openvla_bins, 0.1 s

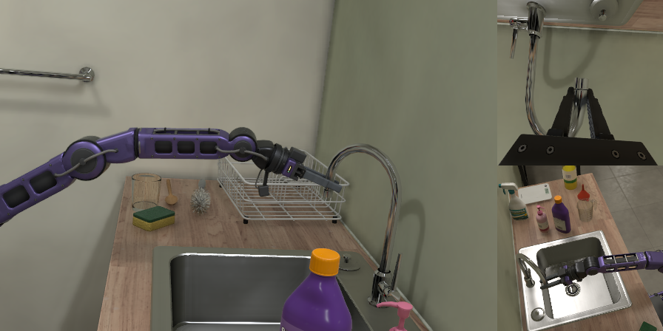R 204 47 1367, 90 39 18, -8 -27 96, 22. Camera 1609, 10 -96 -26

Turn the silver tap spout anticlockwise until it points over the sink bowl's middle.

128 128 128 128 128 128 1
